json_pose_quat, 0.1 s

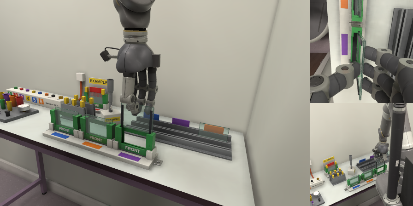R 481 11 161, 11 3 -99, 95 28 12, 0, tips 0 -12 175, 30 9 177, 0 9 178, -30 9 177. Camera 120 -325 328, 76 58 -30, 62 -78 7
{"arm": {"position": [0.481, 0.011, 0.161], "rotation": [0.036, 0.597, 0.800, 0.046], "gripper": 0.000, "thumb": [0.000, -0.012, 0.175], "index": [0.030, 0.009, 0.177], "middle": [0.000, 0.009, 0.178], "ring": [-0.030, 0.009, 0.177]}}

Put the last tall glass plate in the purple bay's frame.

{"arm": {"position": [0.481, 0.011, 0.157], "thumb": [0.000, 0.007, 0.166], "index": [0.030, 0.000, 0.174], "middle": [0.000, -0.002, 0.173], "ring": [-0.030, 0.000, 0.173]}}
